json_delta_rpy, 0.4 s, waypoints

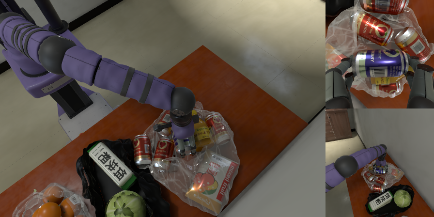R 679 233 837, 0 0 -100, -90 44 0, 108, tips 18 -62 147, 18 62 147, -18 62 147, -18 -62 147. Camera 922 31 1629, -42 25 -87, 64 76 -9

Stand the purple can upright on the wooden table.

{"arm": {"position": {"x": -7.9, "y": 7.1, "z": 19.6}, "rotation": {"roll": 0.0, "pitch": 0.1, "yaw": 0.3}, "grip": 0.74, "thumb": {"thumb_x": 0.0, "thumb_y": 36.0, "thumb_z": -1.0}, "index": {"index_x": 0.0, "index_y": -53.9, "index_z": -7.0}, "middle": {"middle_x": 0.0, "middle_y": -53.9, "middle_z": -7.0}, "ring": {"ring_x": 0.0, "ring_y": 54.0, "ring_z": -6.0}}}
